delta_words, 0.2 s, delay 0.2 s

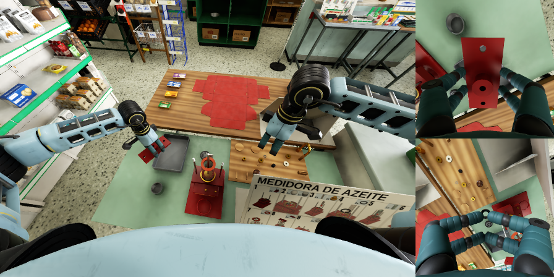R 204 399 241, 0 100 0, -56 0 -83, 5, tips 19 -9 109, 19 12 110, -19 6 108, -19 -7 108. L -245 550 311, -1 100 0, -75 -1 66, 54, tips 19 32 130, 19 -38 131, -19 -38 131, -19 32 130. Base. Camera 730, 0 84 55, 100 0 0

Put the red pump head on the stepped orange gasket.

R right 0 close 5t500503498i500495497m500498499r500502499 L right 89 up 66 near 15 cw 20 close 15t500487497i500526495m500526495r500477494 B500500500
